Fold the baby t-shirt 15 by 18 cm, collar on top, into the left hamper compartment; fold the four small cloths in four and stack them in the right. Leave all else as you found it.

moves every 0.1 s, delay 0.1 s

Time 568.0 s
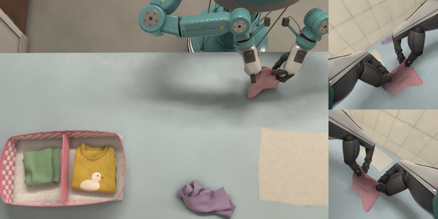C576 R578778355529596499513495401004t516535625i522551626m504558623e489752390 L596778355470596499514505599004t517468625i521449626m505447624e681762389

R505487502 L505487502
R503491501 L503492501
L501497501
L500499500
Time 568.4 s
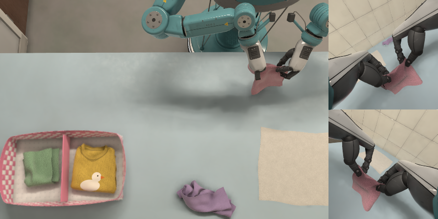C576 R580773355529596499513495401004t516535625i522551626m504558623e492750387 L598773356471596499514505599004t517468625i521449626m505447624e682759388

R500500500
L500500500
hold
hold
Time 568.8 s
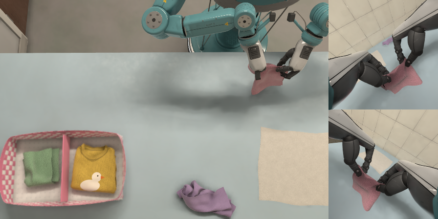C576 R580773355529596499513495401004t516535625i522551626m504558623e492750387 L598773356471596499514505599004t517468625i521449626m505447624e682759388

hold
hold
hold
hold
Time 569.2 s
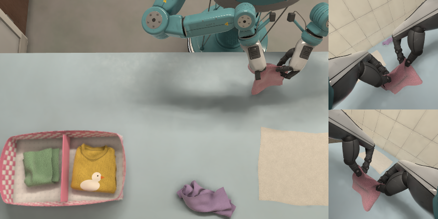C576 R580773355529596499513495401004t516535625i522551626m504558623e492750387 L598773356471596499514505599004t517468625i521449626m505447624e682759388

hold
hold
hold
hold
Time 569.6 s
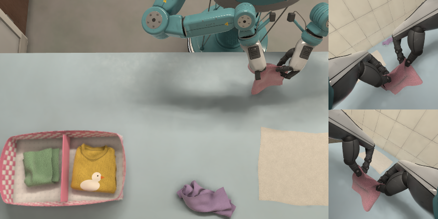C576 R580773355529596499513495401004t516535625i522551626m504558623e492750387 L598773356471596499514505599004t517468625i521449626m505447624e682759388

hold
hold
hold
hold
